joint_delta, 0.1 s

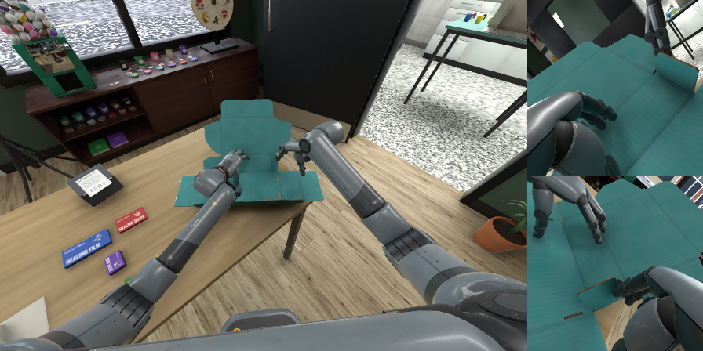R joints 26 28 -22 93 41 -69 -8, 632 -166 82, 0 -1 -100, 80 60 -1, 96, tips 17 -13 122, 29 104 124, 6 107 124, -18 107 121. L joints 17 13 -33 85 1 -29 22, 657 34 42, 41 -19 -89, -81 37 -45, 96, tips 17 12 122, 29 -106 123, 6 -107 125, -18 -107 121. Torso joints 691. Base. Head -6 50. Camera 125 -8 641, 63 -6 -77, -10 -100 0

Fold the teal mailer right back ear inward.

R495469474516436499572500t500500500i500502499m500500500r500500500 L495495503490493514500499t502503499i500501500m500500500r500500500
